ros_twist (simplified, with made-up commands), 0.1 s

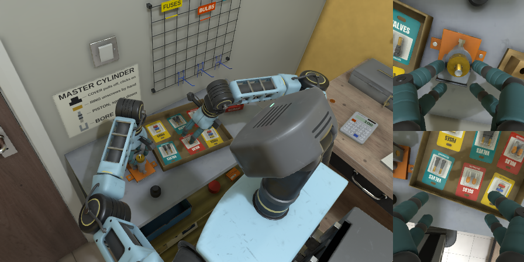R 421 -212 157, 29 2 -96, 6 -100 0, 78, tips 18 -47 131, 19 47 131, -19 47 131, -19 -47 131. L 521 -18 90, 0 0 -100, -12 99 0, 35, tips 18 25 131, 19 -26 131, -19 -25 131, -19 25 131. Base. Camera 6 301 933, 41 -50 -76, -71 -70 8

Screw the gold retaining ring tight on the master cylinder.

right_twist: {linear: {x: 0.000, y: 0.000, z: 0.000}, angular: {x: 0.00, y: 0.00, z: 0.00}}
right_gripper: {position: 0.078}
right_thumb: {thumb_x: 0.000, thumb_y: 0.000, thumb_z: 0.000}
right_index: {index_x: 0.000, index_y: 0.000, index_z: 0.000}
right_middle: {middle_x: 0.000, middle_y: 0.000, middle_z: 0.000}
right_ring: {ring_x: 0.000, ring_y: 0.000, ring_z: 0.000}
left_twist: {linear: {x: 0.000, y: 0.000, z: 0.000}, angular: {x: -0.01, y: 0.00, z: 0.03}}
left_gripper: {position: 0.034}
left_thumb: {thumb_x: 0.000, thumb_y: 0.000, thumb_z: 0.000}
left_index: {index_x: 0.000, index_y: 0.000, index_z: 0.000}
left_middle: {middle_x: 0.000, middle_y: 0.000, middle_z: 0.000}
left_ring: {ring_x: 0.000, ring_y: 0.000, ring_z: 0.000}
cmd_vel: {linear: {x: 0.000, y: 0.000}, angular: {z: 0.00}}
